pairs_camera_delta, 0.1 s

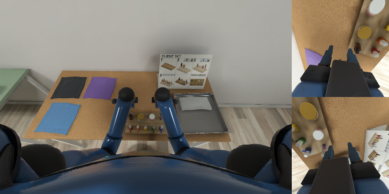R 82 43 758, 0 24 97, 1 -97 24, 47. L -95 41 759, 0 24 97, -1 97 -24, 47. Base. Head 0 58. Camera 827, 0 -53 -85

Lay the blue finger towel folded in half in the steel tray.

R: position x=+0 y=+0 z=+0 rotation rx=+0.0 ry=-0.1 rz=-0.1 | L: position x=+0 y=+0 z=+0 | base forward=-1 left=+56 turn_left=-0.1 | head pan=-0.1 tilt=+0.0
